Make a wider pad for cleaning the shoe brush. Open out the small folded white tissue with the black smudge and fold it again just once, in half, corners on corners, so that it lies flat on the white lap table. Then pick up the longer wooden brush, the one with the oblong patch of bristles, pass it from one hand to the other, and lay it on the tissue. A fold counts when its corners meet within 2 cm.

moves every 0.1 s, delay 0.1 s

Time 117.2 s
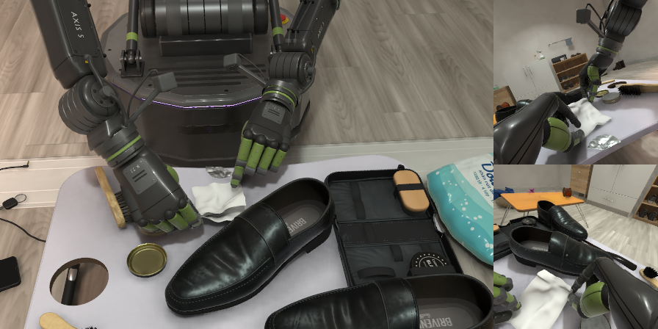C542 R485651386540589522541504409000t516539623i517554624m507545563r490542557l478541552e432565454 L501651407461578451503554584000t515463624i516444626m506456575r490460566l478461560e548605518

hold
hold
hold
hold
hold
hold
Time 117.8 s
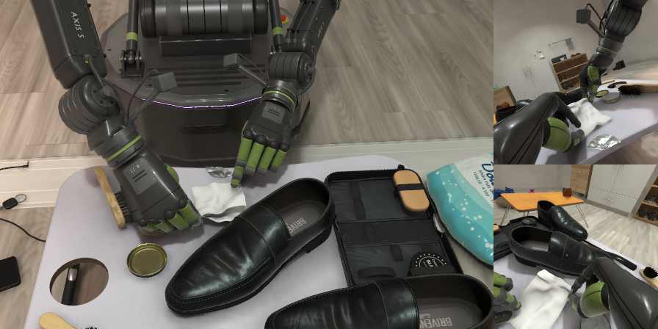C542 R485651386540589522541504409000t516539623i517554624m507545563r490542557l478541552e432565454 L501651407461578451503554584000t515463624i516444626m506456575r490460566l478461560e548605518

hold
hold
Lt498504501
hold
hold
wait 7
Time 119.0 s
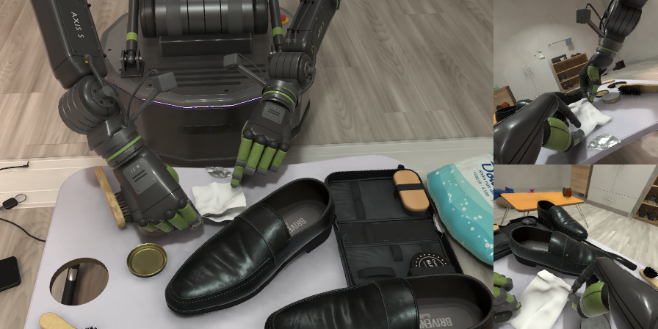C542 R485651386540589522541504409000t516539623i517554624m507545563r490542557l478541552e432565454 L501651407461578451503554584000t515462624i516444626m506456575r490460566l478461560e548605518

hold
hold
hold
hold
hold
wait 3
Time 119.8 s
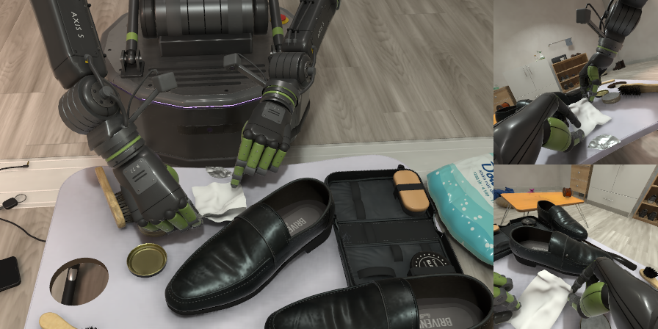C542 R485651386540589522541504409000t516539623i517554624m507545563r490542557l478541552e432565454 L501651407461578451503554584000t515462624i516444626m506456575r490460566l478461560e548605518

hold
hold
hold
hold
hold
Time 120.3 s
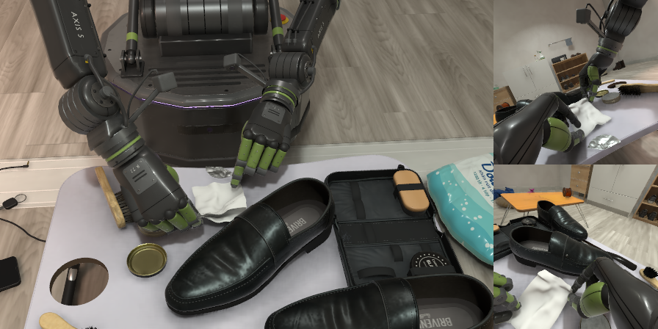C542 R485651386540589522541504409000t516539623i517554624m507545563r490542557l478541552e432565454 L501651407461578451503554584000t515462624i516444626m506456575r490460566l478461560e548605518

hold
hold
hold
R500501498499501500500
R499504497499501499500
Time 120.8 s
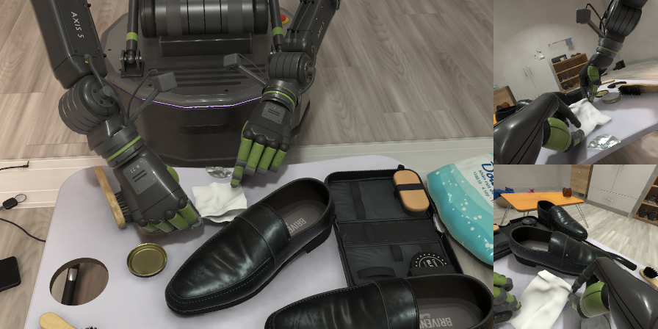C542 R485651386540589522541504409000t516539623i517554624m507545563r490542557l478541552e432565454 L501651407461578451503554584000t515462624i516444626m506456575r490460566l478461560e548605518

R499504497499501499500 Lt499504501
R499503498498502499500
R499503499
R498503500499502500500
R500501500499501500500
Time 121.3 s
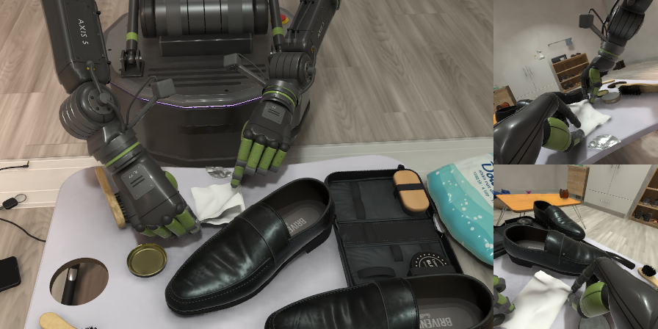C542 R484654385542589518538501408000t516539623i517554624m507545563r490542557l478541552e437570458 L501651407461578451503554584000t515462624i516444626m506456575r490460566l478461560e548605518

hold
hold
Lt498504501
hold
hold
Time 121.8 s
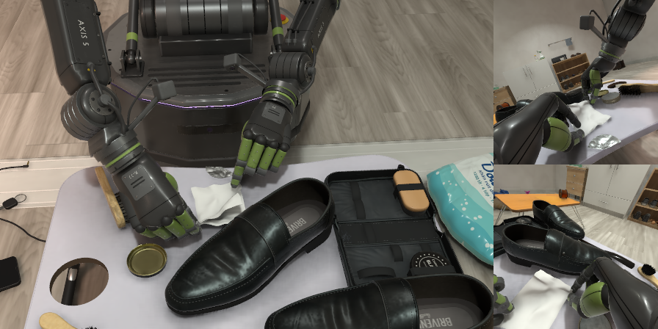C542 R484654385542589517538500407000t516539623i517554624m507545563r490542557l478541552e436570458 L501651407461578451503554584000t515462624i516444626m506456575r490460566l478461560e548605518

hold
Rt499500500i500501500m500500502r500499502l500500501
R498499499t499496501i499504501m500499506r500497504l501498505
R492496499t499493502i499507502m499499509r500499505l500499504
R487494501499500499500m499499504r500499504l500499503
R486491506495499498500m500500502l500500502
R492490514491498496500m500500502r500500502e445495500
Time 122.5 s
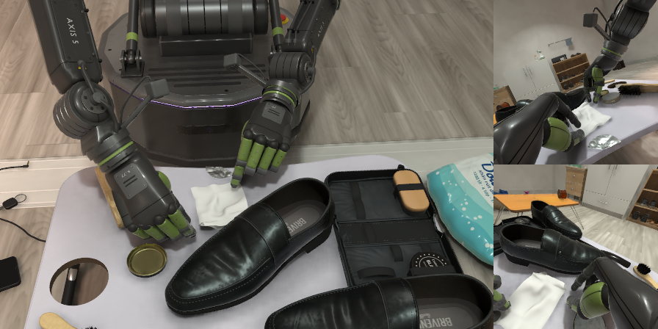C542 R481653384542589517537500407004t515534624i516560626m506544571r490540562l478540556e429567455 L501651407461578451503554584000t515462624i516444626m506456575r490460566l478461560e548605518

R493487516490498495500r500500502l500500502
R494487516490498495500m500500502r500500502
R496489513492498496500m500500502r500500502l500500502
R498494507495499498500
Rl501500501
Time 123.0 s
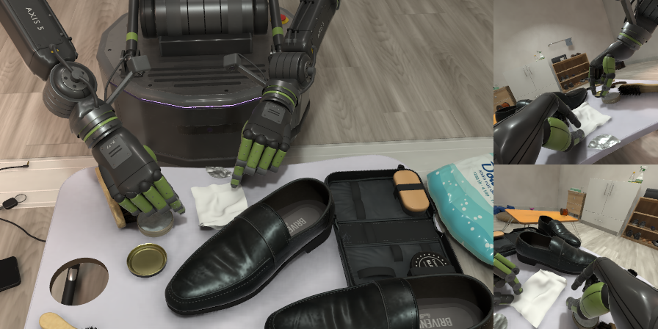C542 R477647391548587502540480410005t515532625i516561626m506544574r490540566l478539559e404568459 L501651407461578451503554584000t515462624i516444626m506456575r490460566l478461560e548605518

hold
hold
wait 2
R501500501
hold
hold
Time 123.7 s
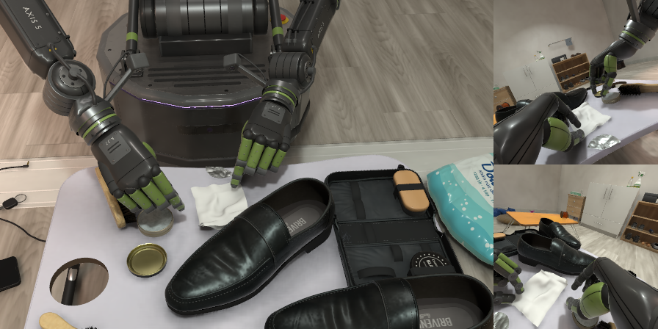C542 R477647392549587502540479411005t515532625i516561626m506544574r490540566l479539560e404568459 L501651407461578451503554584000t515462624i516444626m506456575r490460566l478461560e548605518

hold
R505497503496495503500t500497500i499503500 L505494502499502499500
R509495505492490507500 L509488504498506498500
R511493506491488508500 L512489505497511496500t500501500
R511493507491487508500 L514494505496515494500t501498499
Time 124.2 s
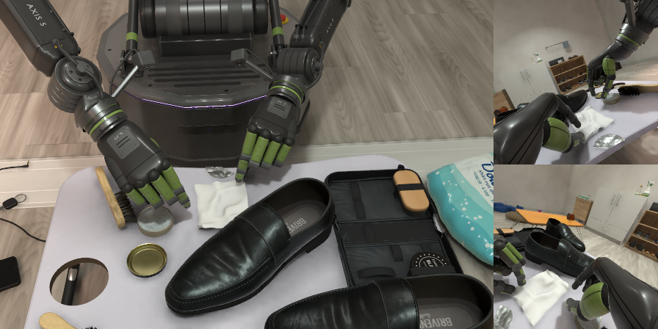C542 R479646393543590499550476417009t515530625i515563626m506544575r490540566l479539560e404567459 L503648409460578452509556582001t514466625i516444626m506456575r490460566l478461560e553604518

R511495507491488509500 L516497505496517494500t501497499
R512496506490488509500 L517498505496517494500
R512498505490488508500 L517499505496517494500
R512499505491488508500 L516498505495517494500
R512499505491488509500 L517497505495517494500
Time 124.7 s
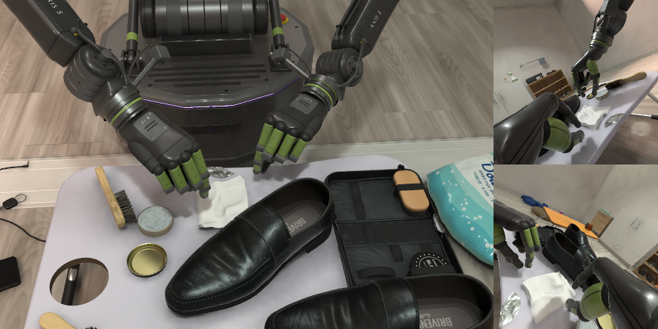C542 R486645396528596490573472438010t515529625i515564626m506544575r490540566l479539560e408562455 L512647412456579459543559568000t514463624i516444626m506456575r490460566l478461560e578588504

R512499505490488509500 L516497505496517494500
R512500506490488508500 L515498505496517493500
R512501505491488508500 L514498505496516494500
R513501505491488508500 L509498503498510496500
R512501505490488508500
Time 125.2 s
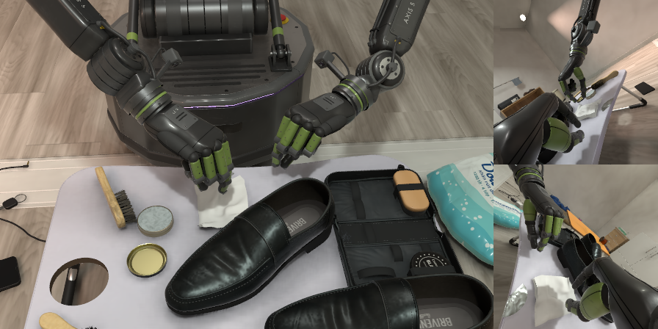C542 R492645398516596478589476461010t515529625i515564626m506544575r490540566l479539560e415558452 L520647414454582465566558549000t514463624i516444626m506456575r490460566l478461560e584578496

R512501504490488508500
R512502504491488509500
R511503502491488509500
R511504501490488508500
R511505501490488508500
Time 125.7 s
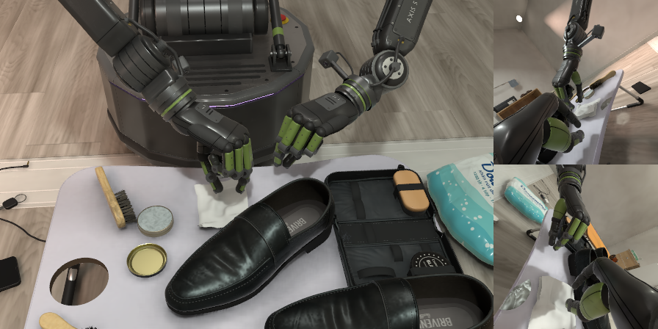C542 R499647399508593463598486487010t515529625i515564626m506544575r490540566l479539560e423556450 L519647414454582466566557549000t514463624i516444626m506456575r490460566l478461560e584578495

R510505501491489508500
R506502500495493505500
hold
R499499500
hold
hold
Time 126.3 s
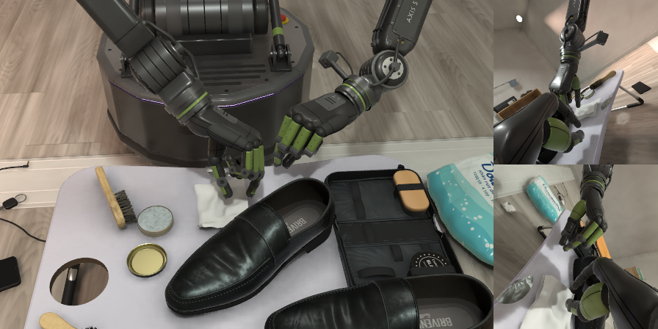C542 R501649399505590457600493498010t515529625i515564626m506544575r490540566l479539560e428557450 L519647414454582466566558549000t514463624i516444626m506456575r490460566l478461560e584578495

hold
hold
R499498500
hold
R499499500
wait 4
Re497503502
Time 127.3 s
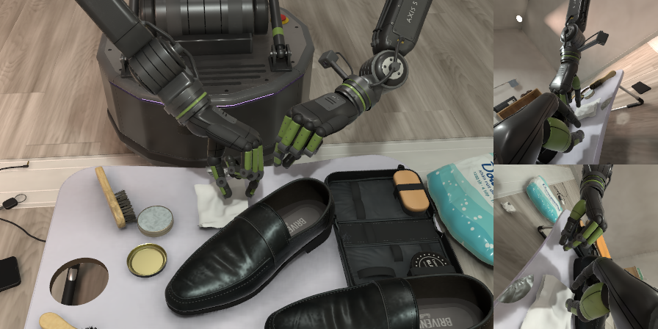C542 R501649399505590457600493498010t515529625i515564626m506544575r490540566l479539560e427557450 L519647414454582466566558549000t514463624i516444626m506456575r490460566l478461560e584578495

hold
R499499501e496504502
R500498501e496505502
Re496507503
Re495509504
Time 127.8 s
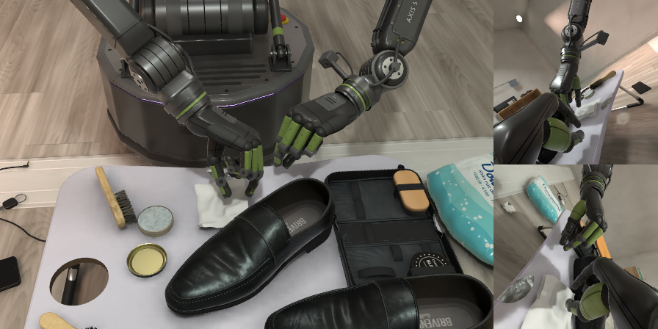C542 R501649399505590457600493498010t515529625i515564626m506544575r490540566l479539560e426559451 L519647414454582466566558549000t514463624i516444626m506456575r490460566l478461560e584578495

Re494512505
Re493514507
Re493516509
R500499501e494518510
R500499500e496518511
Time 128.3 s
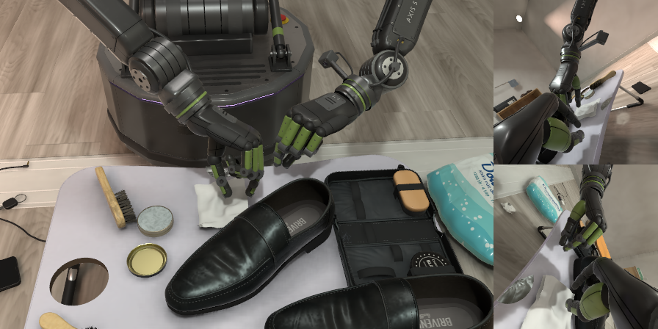C542 R501649399505590457600493498010t515529625i515564626m506544575r490540566l479539560e422567455 L519647414454582466566558549000t514463624i516444626m506456575r490460566l478461560e584578495

Re497518511
Re498518512
R501500502500500501500e501516511 L501499501
R504503504500499506500e509507505 L505498503
R507506506500499511500 L509499505
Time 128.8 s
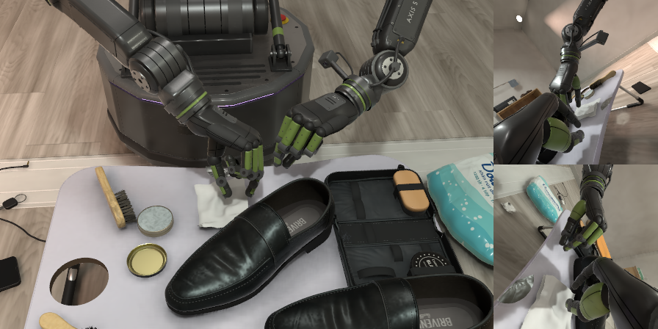C542 R501649399504590457600494498010t515529625i515564626m506544575r490540566l479539560e421575460 L520647414454582466566557549000t514463624i516444626m506456575r490460566l478461560e584578496

R506507504500500512500 L510499504
R504507503500501511500 L508499503
R500505501499501508500 L505499502
R497502500499500505500
R494501500500500503500
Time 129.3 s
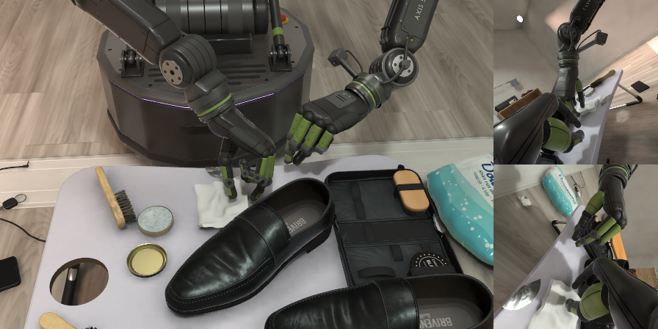C542 R502653400486589457599514498010t515529625i515564626m506544575r490540566l479539560e430574459 L524647416454582466566558549000t514463624i516444626m506456575r490460566l478461560e587577497

R495500500
R494499500
R494499500
hold
hold
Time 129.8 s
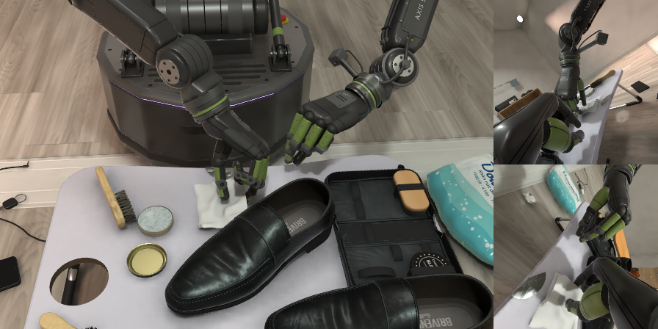C542 R500653400485589457599516498010t515529625i515564626m506544575r490540566l479539560e428574459 L524647416454582466566558549000t514463624i516444626m506456575r490460566l478461560e587577497

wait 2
Rt500502500i500498500
hold
Rt500503499i500498499
Rt501507498i501493498m500500499r500500499l500500499
R501499500t500505500i500496500r499500500l500499500
R502499500t501504499i501496499
Rt500501501i500498501r500500501
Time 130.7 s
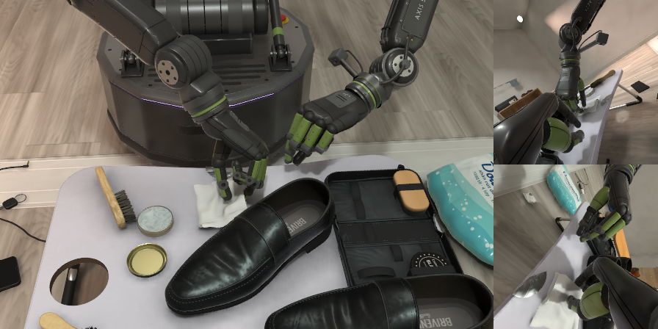C542 R500653400485589457599516498000t515536624i516558625m506544574r490540566l479539559e429574459 L524647416454582466566558549000t514463624i516444626m506456575r490460566l478461560e587577497

R501499500500500499500t500503501i500497501m500500501
R501499500500500498500
Rt500505500i501494500
Rt500506500i501494499
Rt500506500i501494499
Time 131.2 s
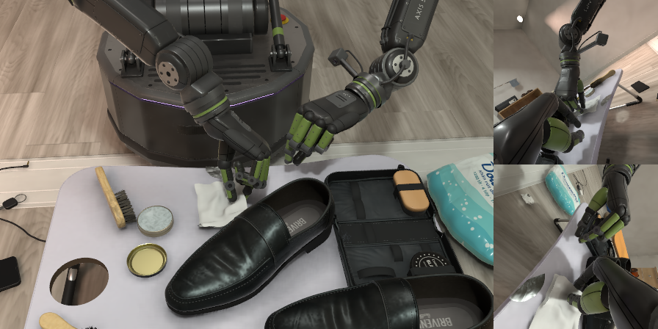C542 R501654400486589457599514498000t515539625i516554626m506544575r490540566l479539560e429574460 L524647416454582466566558549000t514463624i516444626m506456575r490460566l478461560e587577497

Rt500507499i501494498
Rt500506499i501495499
Rt501511496i502489496m500500498r500500498l500501499
Rt501517493i503482493m500500497r500500497l501500497
Rt502522492i504477491m500500497r500500497l501500497
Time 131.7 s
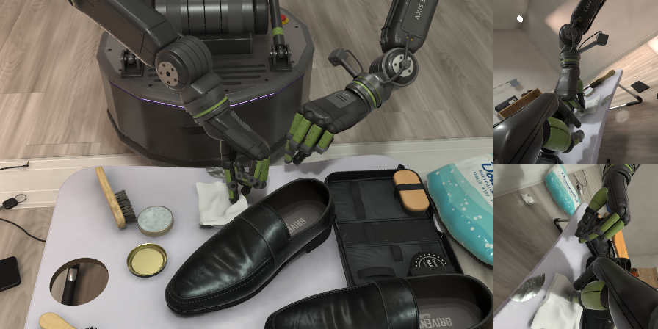C542 R501654400486589457599514498000t515541626i517554626m506544574r490540566l479539559e429574460 L524647416454582466566558549000t514463624i516444626m506456575r490460566l478461560e587577497

Rm500500497r500500497l501500497
Rt502522492m500500497r500500497l501500497
Rm500500497r500500497
Rm500500497r500500497l500500498
Rm500500497r500500497l500500498
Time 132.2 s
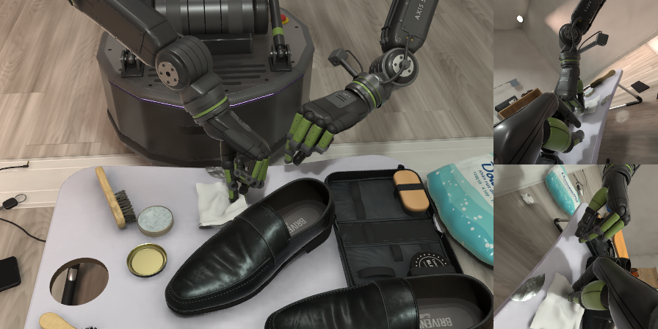C542 R501654400486589457599514498000t514541626i516552626m506544569r491540561l480539554e429574460 L524647416454582466566558549000t514463624i516444626m506456575r490460566l478461560e587577497

Rm500500497l500501498
Rm500500497r499501498
Rm500500497l500501499
Rm500501498l500501499
Rm500501498r500501499l500501499
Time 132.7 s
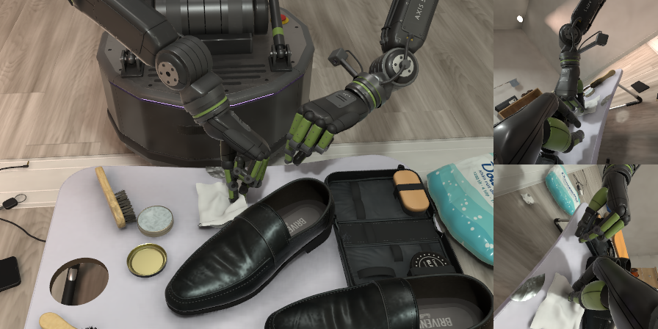C542 R501654400486589457599514498000t514541626i516552626m506544564r490540558l479540552e429574460 L524647416454582466566558549000t514463624i516444626m506456575r490460566l478461560e587577497

hold
Rr500501499l500501499
Rr500502499
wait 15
R497494500501500496500
R495488499502500493500
R493485498503500492500
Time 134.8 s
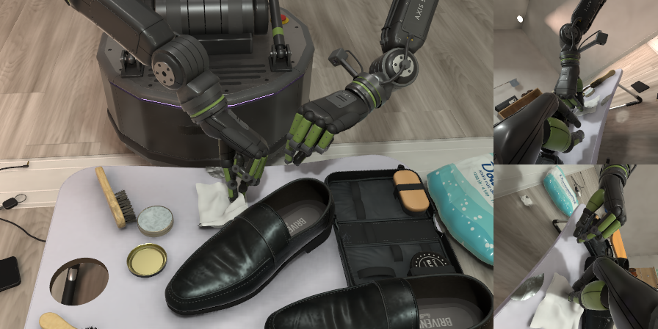C542 R500651400491590458600509498000t514541626i516552626m506545562r490543556l478542551e425574459 L524647416454582466566558549000t514463624i516444626m506456575r490460566l478461560e587577497

R492484498504500492500
R490484499504500491500
R489484499504500490500
R487486499505500491500
R486488498505500492500
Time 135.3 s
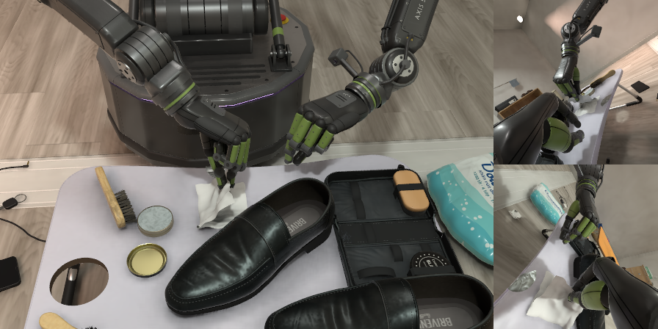C542 R495644399506594465600493498000t514541626i516552626m506545562r490543556l478542551e415573460 L524647416454582466566558549000t514463624i516444626m506456575r490460566l478461560e587577497

R485489499504499492500
R483491499503499492500
R482493498503500492500
R483494498503500493500
R489496499502499496500
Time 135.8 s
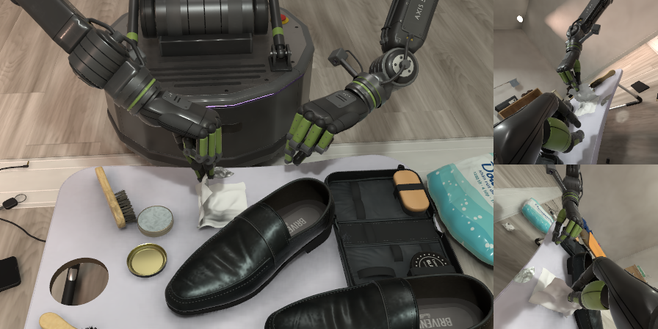C542 R487640399519594471598480498000t514541626i516552626m506545562r490543556l478542551e408575463 L524647416454582466566558549000t514463624i516444626m506456575r490460566l478461560e587577497

hold
hold
hold
hold
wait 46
L489499494497500498500
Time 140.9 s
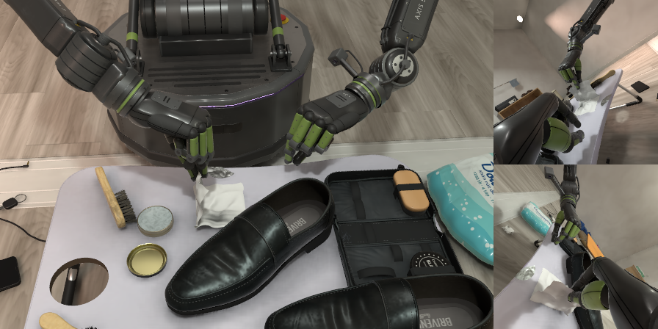C542 R486639399521594472598478499000t514541626i516552626m506545562r490543556l478542551e407576464 L524647416454582466566558549000t514463624i516444626m506456575r490460566l478461560e587577497

L478500487494500495500
L469500481492500493500
L465500478491500492500
L465501477492500493500
L469502477494499494500
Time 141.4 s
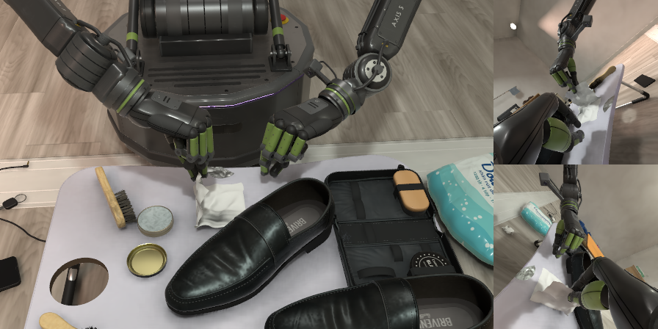C542 R486639399521594472598478499000t514541626i516552626m506545562r490543556l478542551e407576464 L512647408461581457571556542000t514463624i516444626m506456575r490460566l478461560e579581493

L476503481
L484503487
L492502494499500499500
L497499498
L501499500500500500500
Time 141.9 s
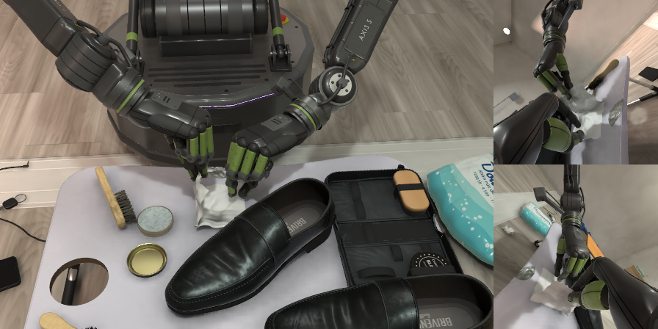C542 R486639399521594472597478499000t514541626i516552626m506545562r490543556l478542551e407576464 L501649399466581452574555540000t514463624i516444626m506456575r490460566l478461560e567584486

hold
hold
hold
L500500500
L500501500
L499502501
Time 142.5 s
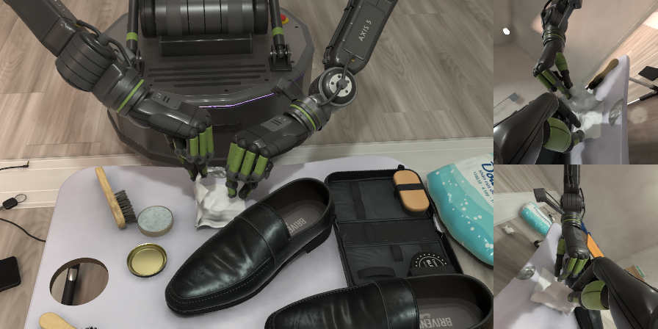C542 R486639399521594472597478499000t514541626i516552626m506545562r490543556l478542551e407576464 L501650399466581452574554540000t514463624i516444626m506456575r490460566l478461560e567584486

L499502501
L500502500
L500502500
L500503500
L500499500t501501501
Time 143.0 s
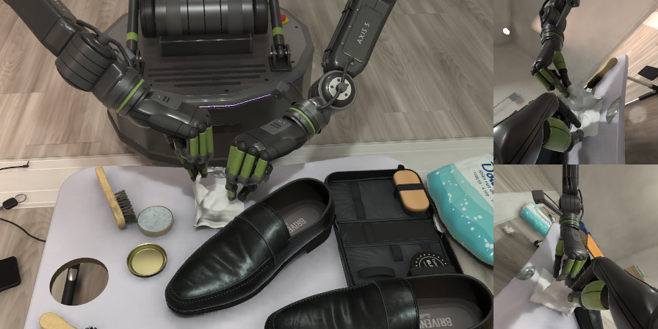C542 R486639399521594472597478499000t514541626i516552626m506545562r490543556l478542551e407576464 L501651399466581452574555540000t514461623i516444626m506456575r490460566l478461560e565585486

hold
Lt501503501
L500499501
Lt501503501
Lt501503501
hold
Lt501503501
hold
Lt501504501
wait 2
L500500500
Lt501505501
L500501501
L502501502
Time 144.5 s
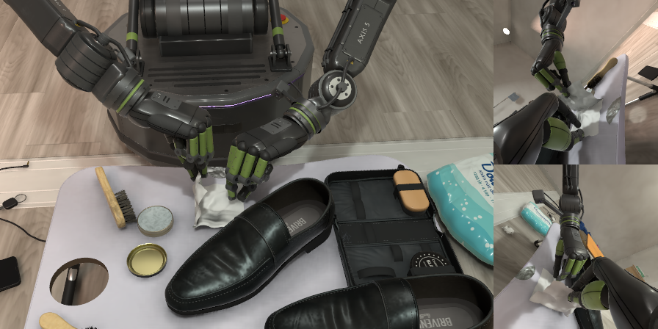C542 R486639399521594472597478499000t514541626i516552626m506545562r490543556l478542551e407576464 L501651399466581452574555540000t515462624i516444626m506456575r490460566l478461560e565585486

L503500502
L504500503t501506501
L505500503
L505501503t500506501
L504501502t500507502
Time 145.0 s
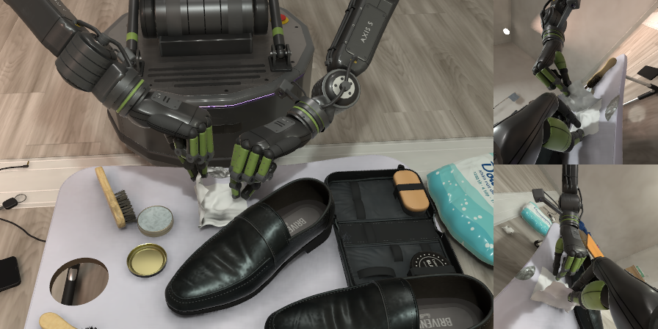C542 R486639399521594472597478499000t514541626i516552626m506545562r490543556l478542551e407576464 L503651400466581452574555540000t516462624i516444626m506456575r490460566l478461560e567585487

hold
L502500501
hold
L501501501t500507502
hold
R499499500
R492499501499500500500 Lt500508502
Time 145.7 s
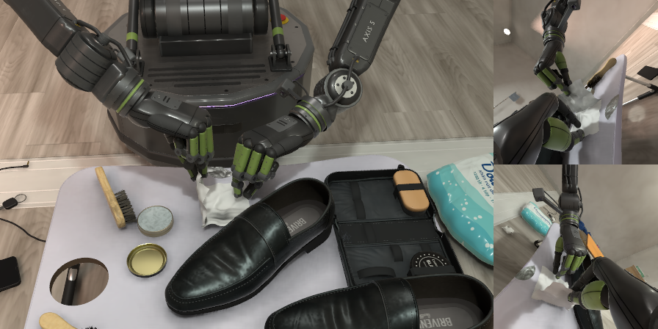C542 R486639399521594472597478499000t514541626i516552626m506545562r490543556l478542551e407576464 L503651401466581452574555540000t515462624i516444626m506456575r490460566l478461560e568585487

R485500502497499500500
R483502502497499500500 Lt499508502
R484503501497499500500
R484504500497499501500
R484507500497499502500
